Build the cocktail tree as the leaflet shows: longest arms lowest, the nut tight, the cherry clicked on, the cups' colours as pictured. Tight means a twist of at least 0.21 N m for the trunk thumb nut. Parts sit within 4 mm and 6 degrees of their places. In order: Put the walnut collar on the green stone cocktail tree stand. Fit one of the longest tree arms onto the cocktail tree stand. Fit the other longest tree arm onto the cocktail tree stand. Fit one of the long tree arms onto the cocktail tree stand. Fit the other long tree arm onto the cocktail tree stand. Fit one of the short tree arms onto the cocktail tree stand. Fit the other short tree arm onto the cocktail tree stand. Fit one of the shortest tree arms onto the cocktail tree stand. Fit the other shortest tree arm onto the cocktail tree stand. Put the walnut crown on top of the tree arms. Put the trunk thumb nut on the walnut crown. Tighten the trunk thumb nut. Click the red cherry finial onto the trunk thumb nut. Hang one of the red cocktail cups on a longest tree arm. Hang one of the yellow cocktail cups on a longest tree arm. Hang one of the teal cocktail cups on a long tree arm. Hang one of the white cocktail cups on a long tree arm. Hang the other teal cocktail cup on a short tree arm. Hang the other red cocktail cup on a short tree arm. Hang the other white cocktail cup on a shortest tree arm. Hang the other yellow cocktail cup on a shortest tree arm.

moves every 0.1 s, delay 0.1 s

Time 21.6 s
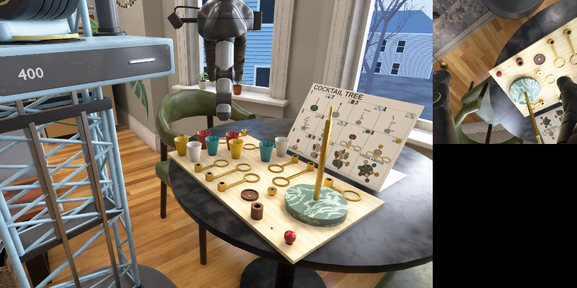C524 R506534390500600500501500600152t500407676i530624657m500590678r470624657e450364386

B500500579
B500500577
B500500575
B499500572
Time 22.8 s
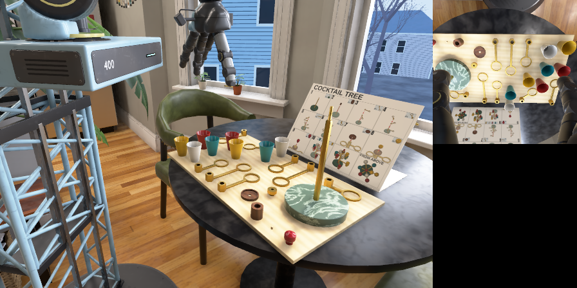C524 R498533448501600500447501585152t500407676i530624657m500590678r470624657e445362411

B499501520
B499501513
hold
R493502493
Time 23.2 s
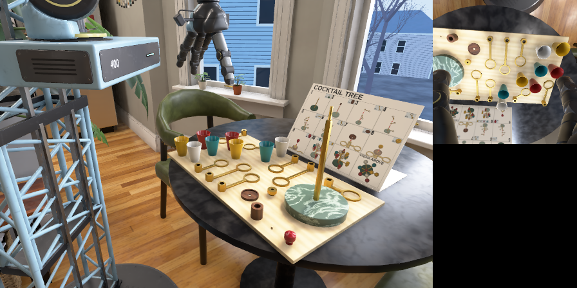C524 R496533452501600500443500582152t500407676i530624657m500590678r470624657e445362413

hold
hold
hold
hold
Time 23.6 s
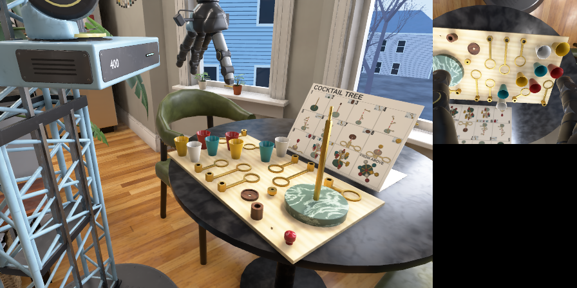C524 R497533453501600500443500582152t500407676i530624657m500590678r470624657e444362413

R493502495
hold
hold
R498500498500500500500
R500500498 B499500500
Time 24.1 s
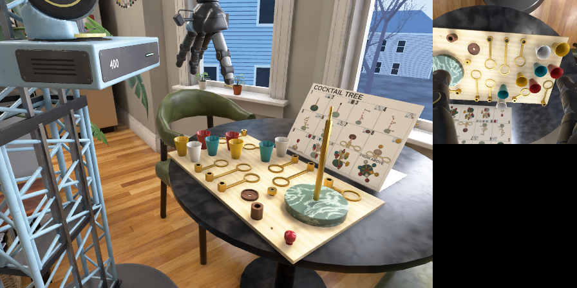C524 R496533453501600500443500582152t500407676i530624657m500590678r470624657e444362413

R502500498 B497500500
R504500497 B494500500
R508499498 B491500501
R512499498 B489500501
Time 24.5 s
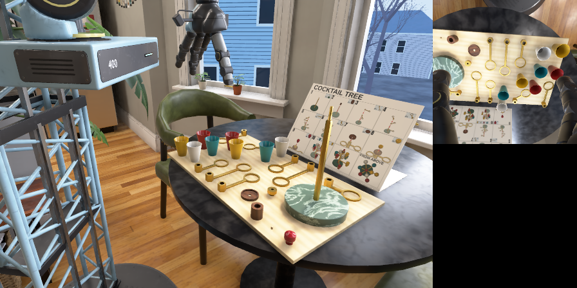C524 R496534452500600500443501582152t500407676i530624657m500590678r470624657e444362414

R513499498 B488500501
R513500497 B487500501
R514500497 B486500501
R514500497 B485500501
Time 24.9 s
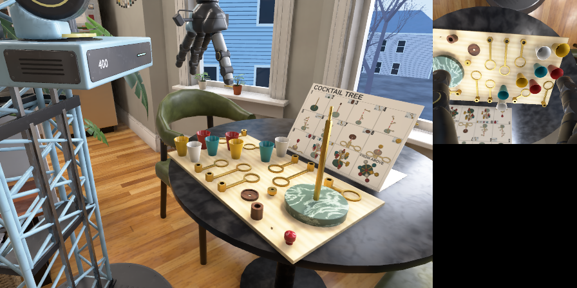C524 R496534452501600500443501582152t500407676i530624657m500590678r470624657e442363414

R514499496 B486500501
R515499495 B487500501
R517501494 B488500500
R517502494 B489500500
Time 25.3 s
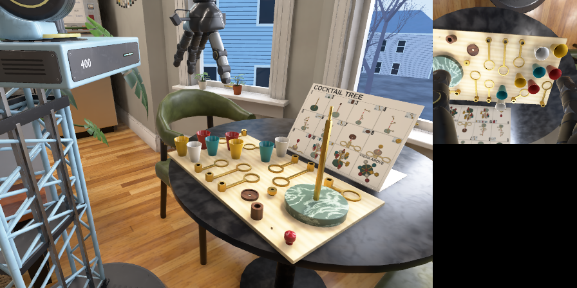C524 R494533453501600500443501582152t500407676i530624657m500590678r470624657e440364415

R516501495 B491500499
R512501495 B493500499
R504500496 B494500499
R502500497
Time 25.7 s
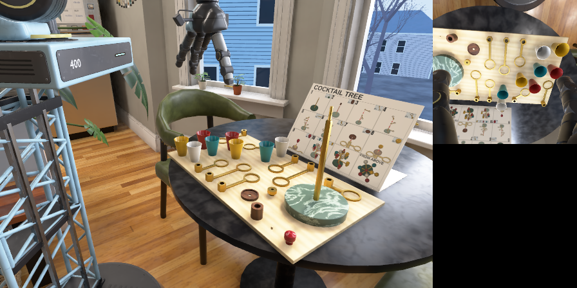C524 R496533453501600500443500582152t500407676i530624657m500590678r470624657e441366415

hold
hold
hold
hold
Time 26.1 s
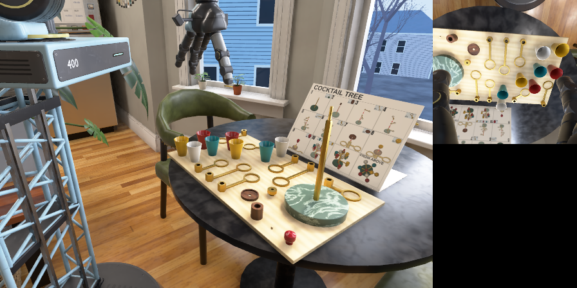C524 R496533453501600500443501582152t500407676i530624657m500590678r470624657e440366416

hold
R499500498500500500500
R499501498
Re516501517
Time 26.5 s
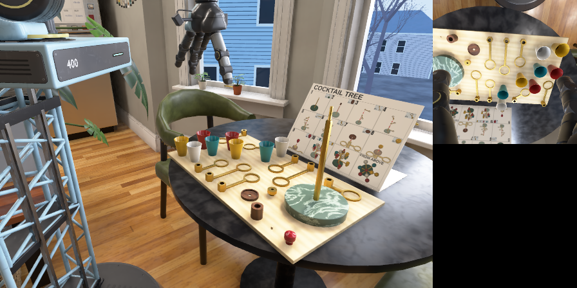C524 R495533453501600500443501582152t500407676i530624657m500590678r470624657e440365416

Re522498519
Re525495520
Re525496521
Re523496522
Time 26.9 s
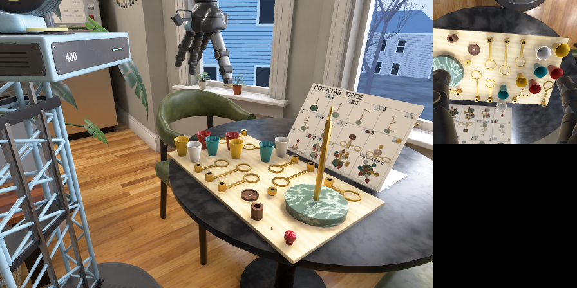C524 R496533453501600499443501582152t500407676i530624657m500590678r470624657e444363417

R500500498e520497523
Re515499521
hold
hold
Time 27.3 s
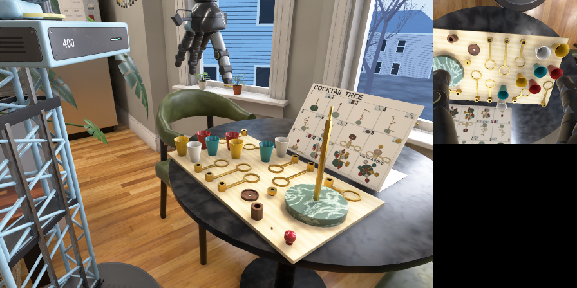C524 R495533453501600499443501582152t500407676i530624657m500590678r470624657e450360419

hold
hold
hold
R502503495501500500500t500503500m500497500
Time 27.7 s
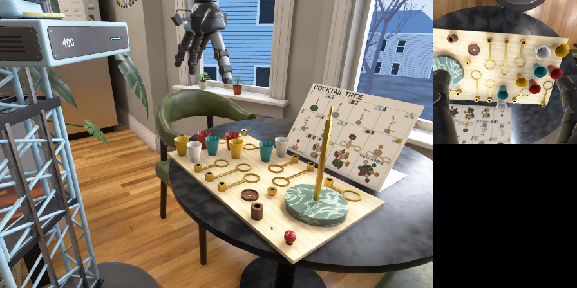C524 R495533453501600500443501582152t500407676i530624657m500590678r470624657e450360419

R502506493502500500500t500507500m500493500
R503507493503500500500t500510500m500490500
R503507493502501499500t500511500m500490500
R504510490502501498500t500510499m500490499
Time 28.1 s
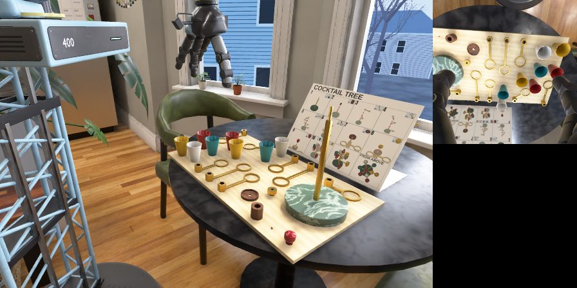C524 R496536451502600502444499583139t500417676i530624657m500580679r470624657e453361417

R504514488502500497500t500508499m500490499
R506516485503501497500t500507500m500489500
R506517484503501497500t500506500m500489500
R506518484503501497500t500507500m500489500
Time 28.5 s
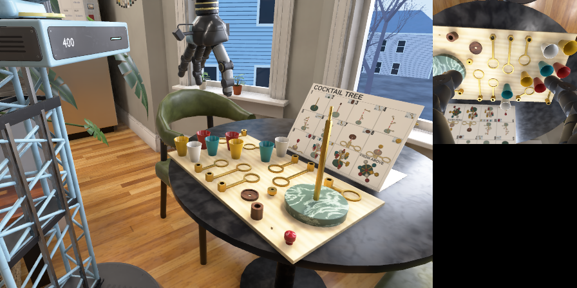C524 R499542446506600505444499583117t500426676i530624657m500567678r470624657e460364414

R506519484503501497500t500507500m500489500
R506519483503501496500t500508500m500489500
R506520482503501496500t500508499m500488500
R506520482503501496500t500509500m500488500
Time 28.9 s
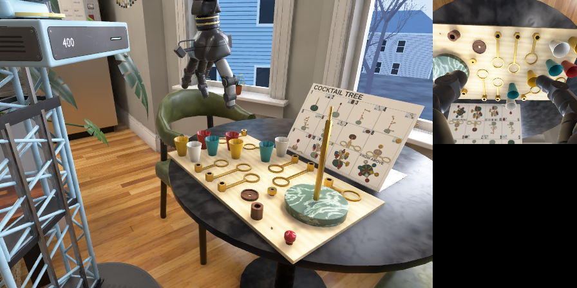C524 R501549441511599509445498584099t500433676i530624657m500555678r470624657e467368411

R507520482503501496500t500509500m500488500
R507520482503501496500t500509500m500488500
R506520482503501496500t500509500m500488500
R506520482503501496500t500509500m500489500
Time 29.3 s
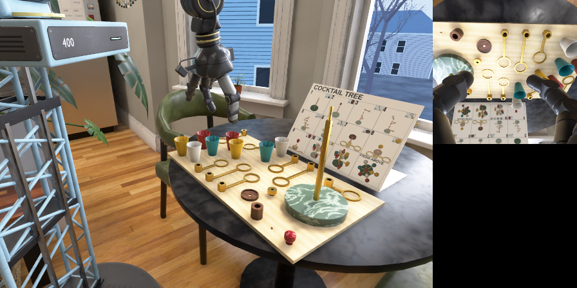C524 R504557435516598514447497584075t500443676i530624657m500541678r470624657e478375406

R507521483503501496500t500509500m500495500
R507521483503501496500t500511500m500496500e524521514
R507520483502501496500t500512500e523521513
R506520482502501496500t500512500m500498500e522521513
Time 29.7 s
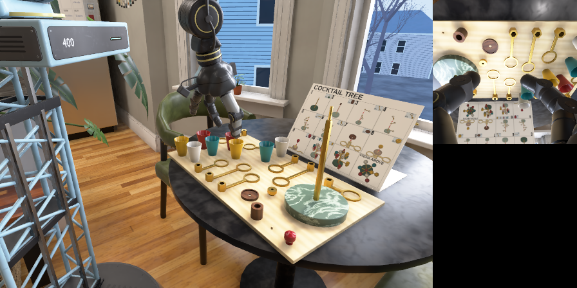C524 R508566428521596518447496585057t500453676i530624657m500533678r470624657e488384400

R506521482503502496500t500508500e522522513
R507521483503501496500t500505499i500498502m500490498r500498502e522523512
R507520483503501496500t500501500i500501500m500499500r500501500e521523511
R506520483503501496500t500504500m500501500e521523511
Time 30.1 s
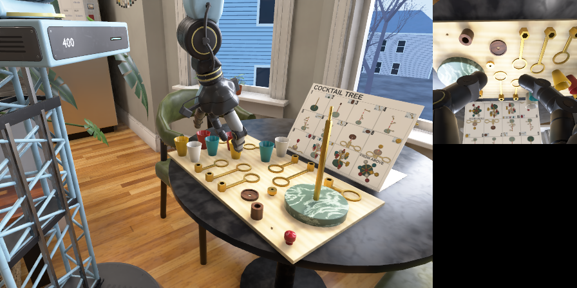C524 R511574422527594521448496586042t500462676i530624658m500528677r470624657e497394392

R506521483503501496500e520524510
R507521484503502496500e519524508
R507520484503502496500t500502500e518524507
R507520483503501496500e518524507
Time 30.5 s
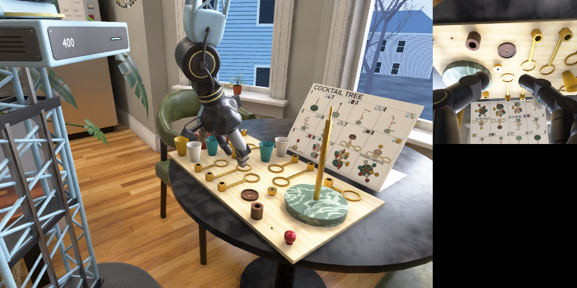C524 R514583416532591525450494587042t500465676i530624658m500531678r470624658e503405383

R507521483502501496500e517525507
R507520484502501496500e515524506
R506519485503501496500e514523506
R506519485503501496500e514523507
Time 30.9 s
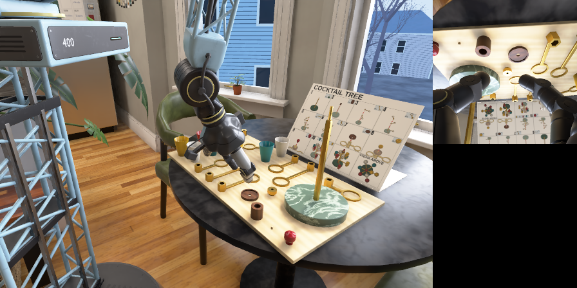C524 R517592409538588528451494587042t500466676i530624658m500531678r470624658e509419371

R506519485502502496500e514522507
R505517486502501497500e512520508
R505515487502501497500
R504512490502501498500
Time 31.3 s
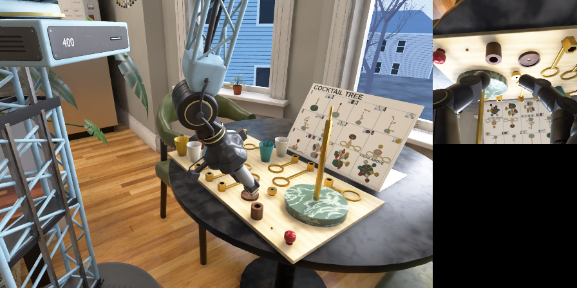C524 R520599404543585530452493588042t500466676i530624658m500531678r470624658e511428363

R504509493501501498500
R502508494501500498500
R502507494
R502504496501501499500
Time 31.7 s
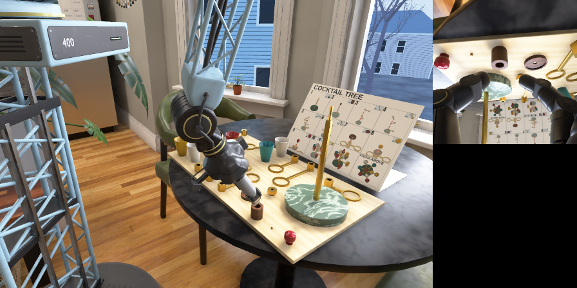C524 R521602401545584531452493588042t500466676i530624658m500531678r470624658e511432361

R501502498
R500501499500500500500
hold
R501502499
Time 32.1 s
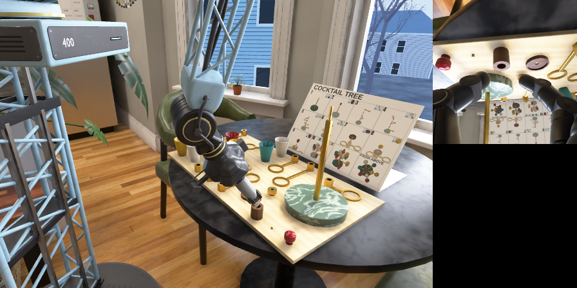C524 R521602401545584531453493588042t500466676i530624658m500531678r470624658e511433360

R503504500
R506507501
R511513502
R514517503
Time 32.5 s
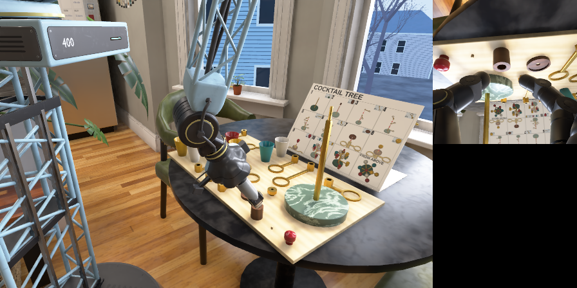C524 R523605402545584531453493588042t500466676i530624658m500531678r470624658e513436361

R514520503
R511521503
R508519501
R504516500e512513522
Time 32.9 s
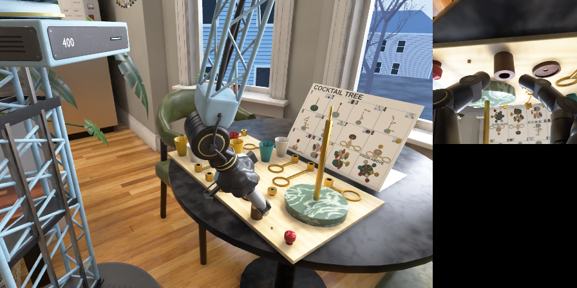C524 R528612404545584531453493588042t500466676i530624658m500531678r470624658e515442363

R501511499e510508521
R500507499
R501504499
hold
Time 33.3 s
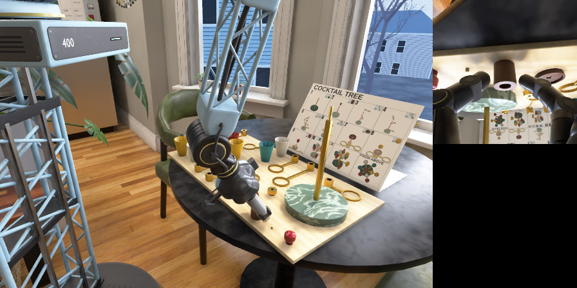C524 R528616404545584531453493588042t500466676i530624658m500531678r470624658e516447362

hold
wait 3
R501501500
R501502500
hold
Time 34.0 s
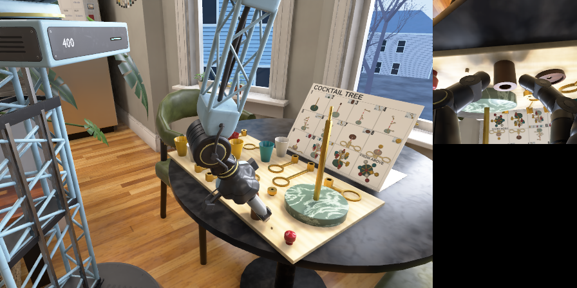C524 R529616404545584531453493588042t500466676i530624658m500531678r470624658e517447363

hold
hold
Rt500503500i500501499m500498500r500501499
Rt500505500m500496500
Rt500505500
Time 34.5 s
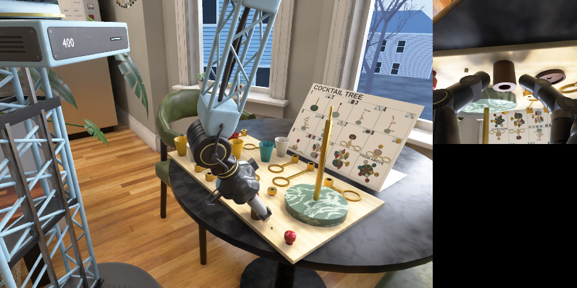C524 R529617404545584531453493588040t500467676i530623658m500530678r470623658e517447363

Rt500505500m500496500
Rt500505500m500496500
Rm500496500
Rt500503499m500497499
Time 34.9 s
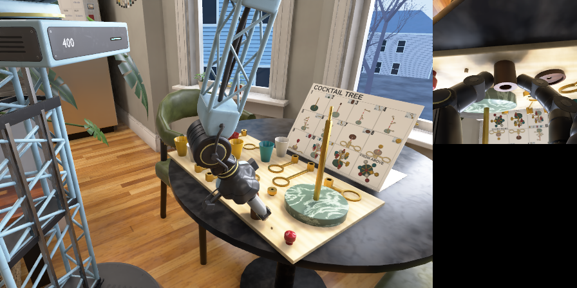C524 R529617404545584531453493588031t500472676i530623659m500527678r470623659e517447363

Rt500510497i500499501m500484495r500499501
Rt500518493i500495504m500474489r500495504
Ri500491507m500474490r500491507
Ri500491507m500476491r500491507
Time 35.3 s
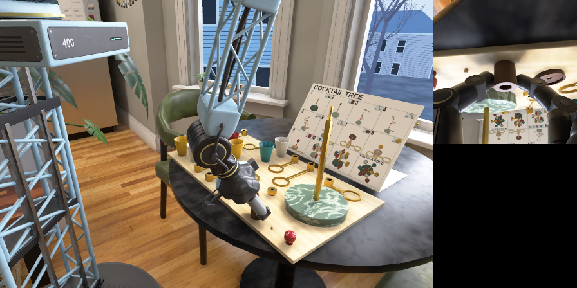C524 R529617404545584531453493588027t500474676i530621660m500524677r470621660e517447363

Rt500516494i500492506m500477492r500492506
Ri500492505m500478492r500492505
Rt500516495i500492505r500492505
R500500499t500515495i500493504r500493504
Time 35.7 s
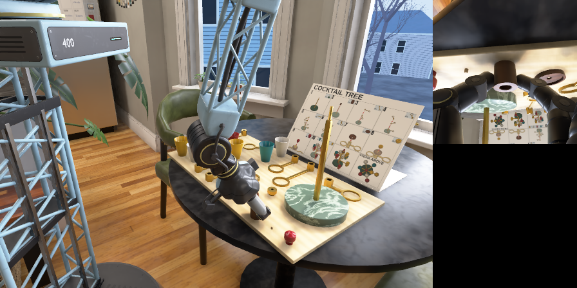C524 R529617404545584531453493588027t500474675i530609669m500524677r470609669e517447363

R500497499i500492504m500479493r500492504
R501490499i500493504r500493504
R503480499i500494503r500493503
R506470500i500494503r500494503
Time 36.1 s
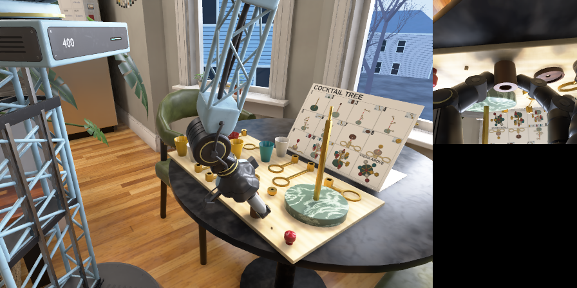C524 R529615404545584531453493588027t500474675i530601673m500524677r470601673e516445363

R511461501
R517454503501499500500e490447527
R521452504e486445526
R523451503500499500500e483446528
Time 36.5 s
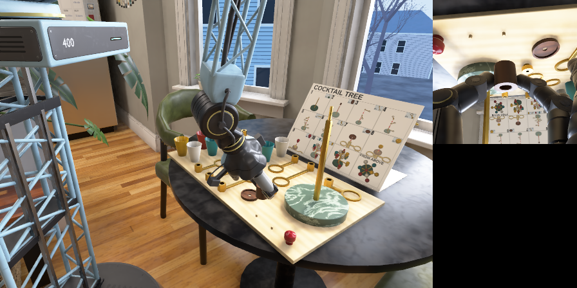C524 R533598406545584531453493588027t500474675i530596676m500524677r470596676e511427364

R524451504500499500500
R524451505
R524451505501499500500t500514495i500499500m500480493r500499500
R525451504
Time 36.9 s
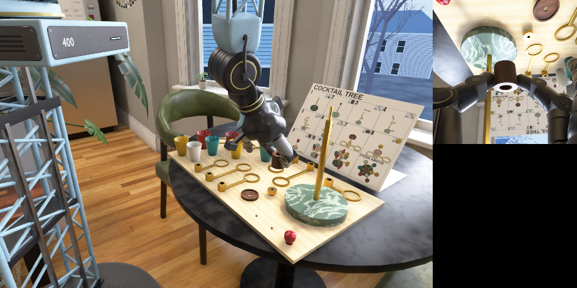C524 R544574409545584531452493587027t500474675i530596676m500524677r470595676e496401365

R525451503501499500500
R525451502
R525451502e475471509
R528455503e480479506
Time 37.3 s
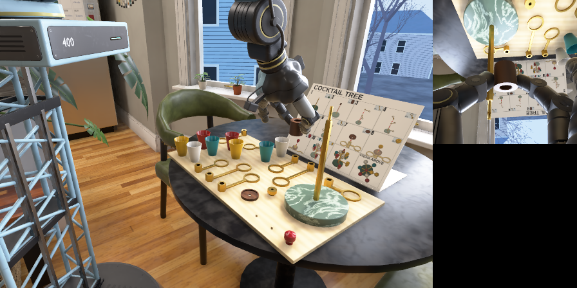C524 R553555412545584532451493587027t500474675i530594676m500524677r470594676e485390362

R532461502501500501500
R534472502501501501500
R530486502501501500500
R522498503
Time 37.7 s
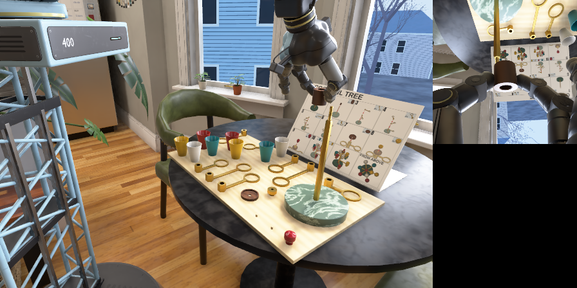C524 R567537414545584531452493588027t500474675i530595676m500524677r470594676e475388351

R512505501
R504506498
R501504497500501500500
R500503498
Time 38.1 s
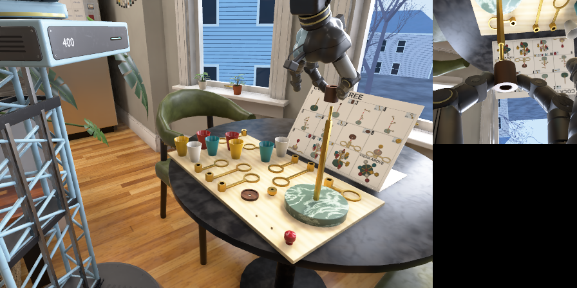C524 R572538415545584531453493588027t500474675i530595676m500524677r470594676e477389351

R500502499500500500500
hold
R500502497
R501504498500499501500
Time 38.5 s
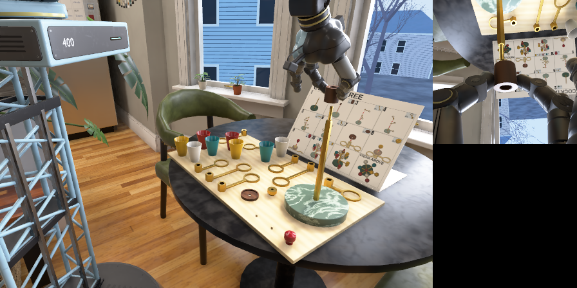C524 R572538415546583531453493588027t500474675i530595676m500524677r470594676e478389352

R502507499
R503512498499500502500
R503516498
R502519497
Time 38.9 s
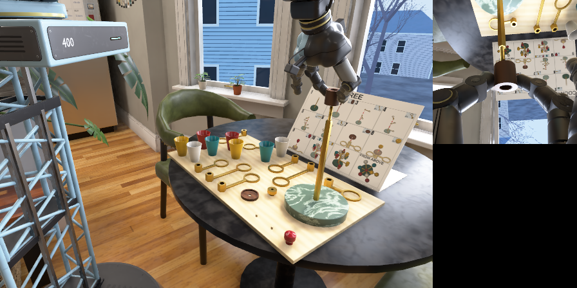C524 R572540415545584531453493588027t500474675i530595676m500524677r470594676e480391352

R500521496500500501500
R500520497
R500519499
R500517499
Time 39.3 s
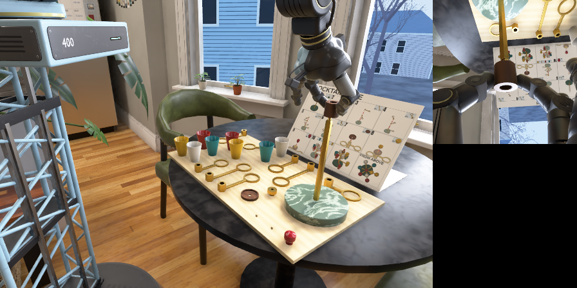C524 R573548415544585530453493588027t500474675i530595676m500524677r470594676e485394356

R499516497
R499517498
R500521500
R500528499
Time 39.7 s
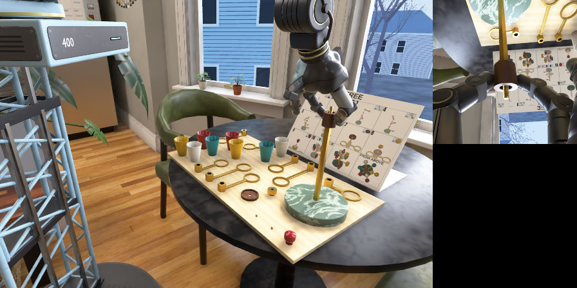C524 R573555415544585530453493588027t500474675i530595676m500524677r470594676e491398360

R500534499
R500539499
R500542499
R500543499e534526544
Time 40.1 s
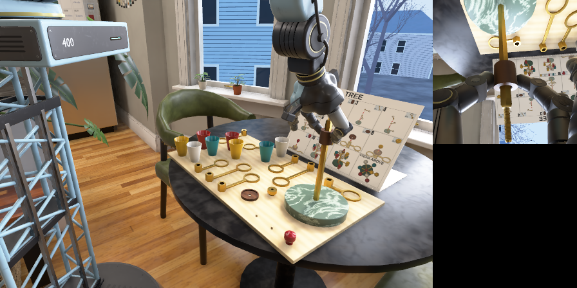C524 R573568415544585530453493588026t500474675i530595676m500524677r470594676e498405365

R499543499e532528541
R499543499
R500543500
R500543500
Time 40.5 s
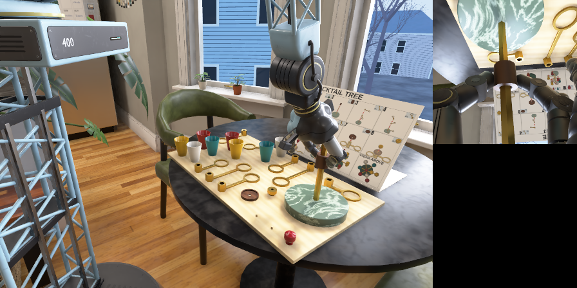C524 R573587415544585530453493588026t500474675i530595676m500524677r470594676e510422370

R499542499
R499539499
R499534500
R500526499
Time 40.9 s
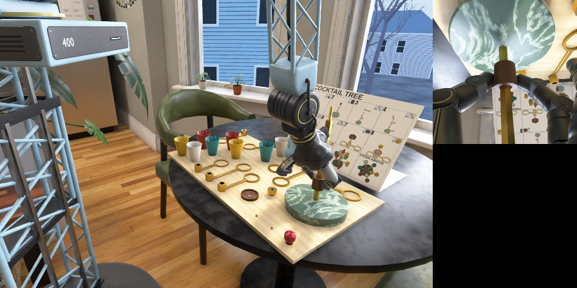C524 R573602415544585530453493588026t500474675i530595676m500524677r470594676e516433373

R500518499
R500512499
R499507499
hold
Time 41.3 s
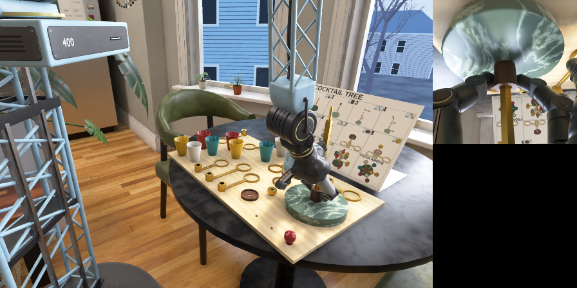C524 R573610415544585530453493588026t500474675i530595676m500524677r470594676e518440375

hold
Rt500508498m500489497
Rt500501500m500499500
Rt500499500m500501500
hold
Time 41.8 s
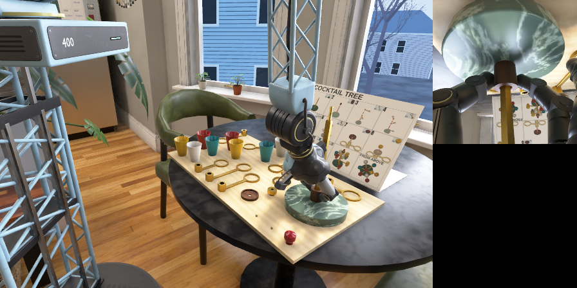C524 R573610415544585530453493588027t500474675i530595676m500525677r470594676e519440375

Rt500499500
Rt500499500m500501500
Rt500496500m500504500
Rt500493500i500514493m500507500r500514493
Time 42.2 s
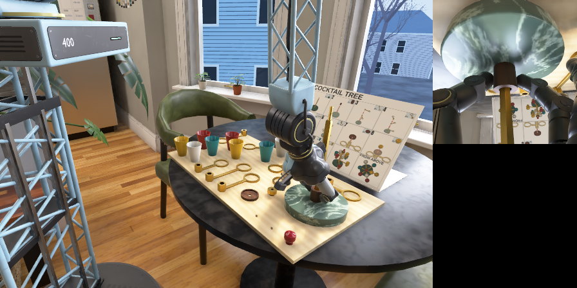C524 R573611415544585530453493588032t500471676i530595676m500527677r470594676e519441375

Rt500492500i500520489r500520489
Rt500496500i500522486m500503501r500522487
Ri500516489r500516489
Ri500511491r500511491
